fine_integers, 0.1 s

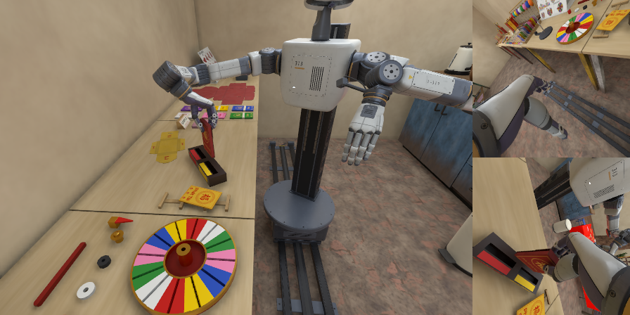R 539 -228 171, 19 29 -94, -91 41 -5, 11, tips 16 33 124, 21 58 125, 5 58 125, -12 56 122, -28 56 110. L 430 259 171, 0 -1 -100, -100 0 0, 96, tips 15 12 123, 21 -104 125, 4 -106 125, -12 -107 121, -28 -103 103. Base. Camera 1091 317 525, -68 -50 -54, -58 82 -4
53934,-22777,17096,-15369,23546,2049,1050,1581,3262,12415,2134,5848,12540,473,5775,12467,-1199,5639,12152,-2791,5550,10952,42989,25900,17074,22165,-22192,89,9600,1494,1241,12294,2144,-10445,12467,384,-10604,12542,-1242,-10714,12144,-2803,-10302,10300,0,0,0

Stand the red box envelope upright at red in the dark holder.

53216,-27128,16501,-15357,23547,2058,0,1574,4862,11900,2019,4997,12271,484,5379,12283,-1171,5404,12053,-2776,5622,10948,42974,25886,17102,22171,-22196,77,9600,1497,1240,12310,2146,-10617,12443,388,-10622,12539,-1237,-10711,12148,-2766,-10553,10183,5,-2,0
